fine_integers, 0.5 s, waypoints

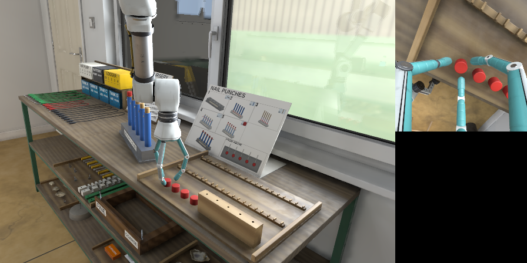R 58 -705 36, 0 0 -100, -89 -46 0, 41, tips 0 -27 200, 23 13 199, -23 14 200. Base. Camera -775 -554 509, 90 -27 -34, -27 -96 4
5779,-70535,3552,26820,-16294,29,4131,0,-2730,19972,2342,1330,19913,-2327,1356,19960,0,0,0

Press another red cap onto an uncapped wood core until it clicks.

5773,-70545,2340,26826,-16312,27,3958,0,-2434,19971,2147,1229,19911,-2122,1208,19962,14,-9,1
